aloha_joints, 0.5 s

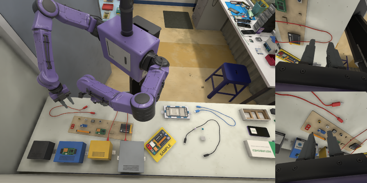R joints 134 15 31 101 -15 -42 -38, 507 -70 161, 5 30 -95, -99 15 0, 31. L joints 108 27 69 117 76 105 0, 345 84 159, -19 23 -95, -77 -63 0, 31. Torso joints 787. Base. Camera 522 463 931, -41 -31 -86, -66 75 4
[1.888, 0.466, 1.207, 2.037, 1.334, 1.827, -0.001, 0.33, 2.336, 0.265, 0.541, 1.770, -0.268, -0.742, -0.665, 0.33, 0.787, 0.000, 0.000, 0.000]

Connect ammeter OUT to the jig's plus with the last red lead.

[1.788, 0.577, 1.266, 2.156, 1.349, 1.765, 0.502, 0.33, 2.208, 0.235, 0.679, 1.769, -0.349, -0.821, -0.919, 0.33, 0.787, 0.000, 0.000, 0.000]
